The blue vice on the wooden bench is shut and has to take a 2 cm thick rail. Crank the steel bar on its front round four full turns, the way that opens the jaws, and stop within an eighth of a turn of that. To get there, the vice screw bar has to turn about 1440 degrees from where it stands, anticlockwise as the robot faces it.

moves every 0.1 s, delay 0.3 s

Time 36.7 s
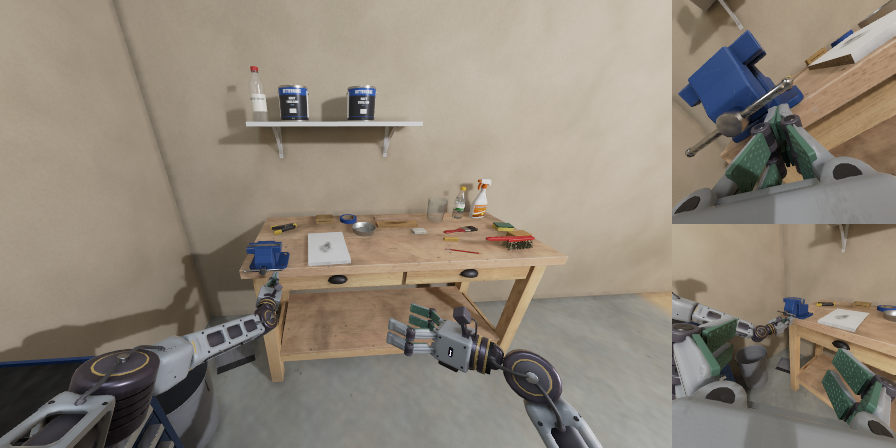C524 R537600347424516563564533569112e600633221 L439642443494500600595530506000e410590304

R500498497 L485451497
L471460496
L461474496
L456487496e479491490
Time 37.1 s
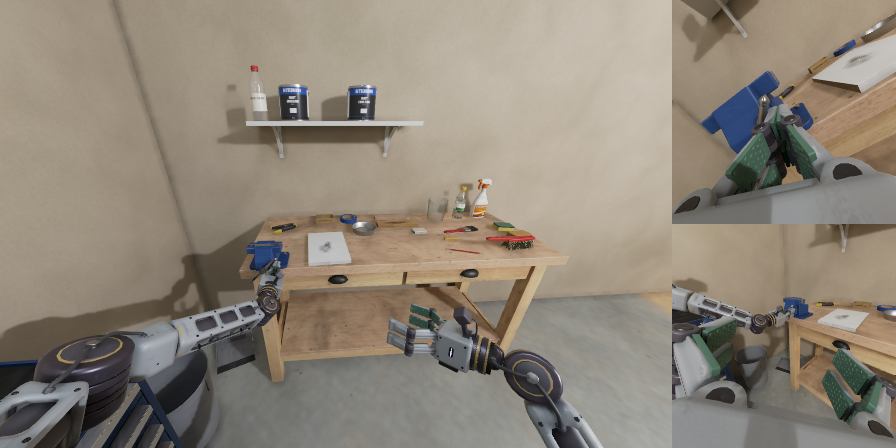C524 R537600347424516563564533569112e600633221 L439628442494501600595530506000e403584303

R500498499 L448502496e486498492
R498498499 L446516495
L459535495
L477545496
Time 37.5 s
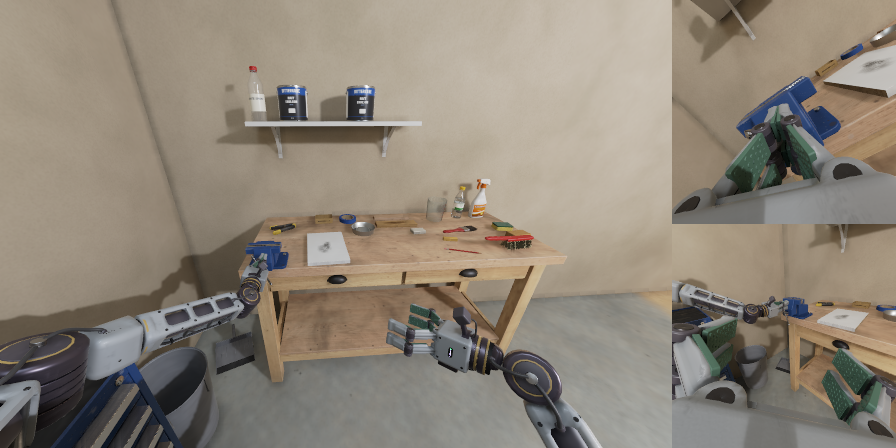C524 R537600347424516563564533569112e599633221 L425620441495501600595530504000e390578300

R501499500 L496550497
L515546498
L531537499
R501499498 L540526499
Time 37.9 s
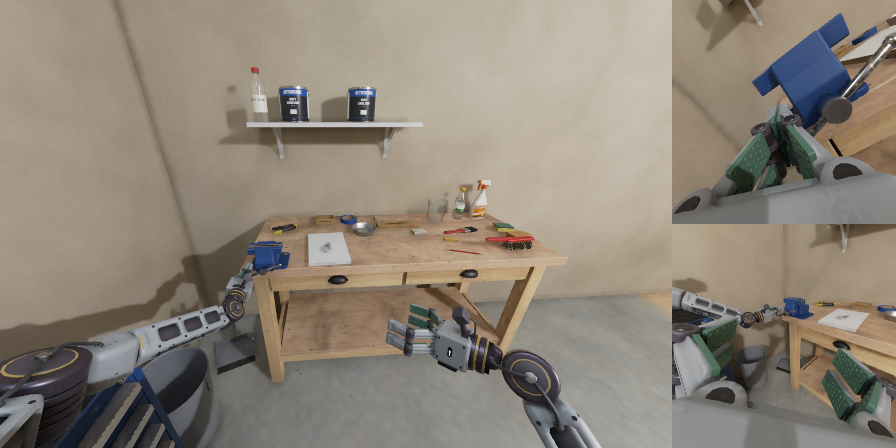C524 R537600347424516563564533569112e600634222 L412637441494500600595530506000e394586299

L544513499
L552501499
L555485500e512493508
L549467501
